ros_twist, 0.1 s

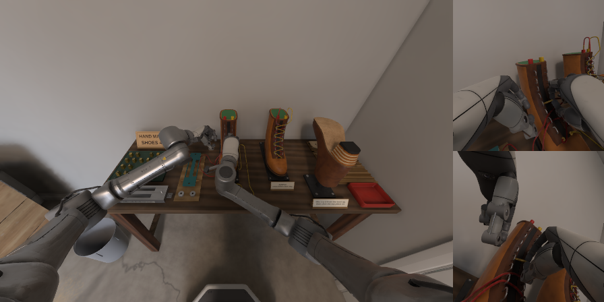R 718 -23 148, 83 -17 -54, 53 -10 84, 0, tips 18 43 123, 20 58 125, 7 49 68, -11 47 60. L 709 56 152, 16 -55 -82, -94 17 -30, 5, tips 17 -35 122, 18 -66 124, 7 -47 80, -11 -44 71. Base. Head 0 42. Camera 140 2 617, 74 0 -67, 0 -100 0

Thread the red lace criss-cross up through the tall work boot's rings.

right_twist: {linear: {x: 0.020, y: 0.026, z: -0.009}, angular: {x: 0.23, y: 0.06, z: 0.33}}
right_gripper: {position: 0.000}
right_thumb: {thumb_x: 0.000, thumb_y: 0.000, thumb_z: 0.000}
right_index: {index_x: 0.000, index_y: 0.000, index_z: 0.000}
right_middle: {middle_x: 0.000, middle_y: 0.000, middle_z: 0.000}
right_ring: {ring_x: 0.000, ring_y: 0.000, ring_z: 0.000}
left_twist: {linear: {x: 0.018, y: -0.014, z: -0.007}, angular: {x: 0.00, y: -0.26, z: 0.00}}
left_gripper: {position: 0.005}
left_thumb: {thumb_x: 0.000, thumb_y: 0.000, thumb_z: 0.000}
left_index: {index_x: 0.000, index_y: 0.000, index_z: 0.000}
left_middle: {middle_x: 0.000, middle_y: 0.000, middle_z: 0.000}
left_ring: {ring_x: 0.000, ring_y: 0.000, ring_z: 0.000}
cmd_vel: {linear: {x: 0.000, y: 0.000}, angular: {z: 0.00}}
head: {pan: 0.00, tilt: 0.00}
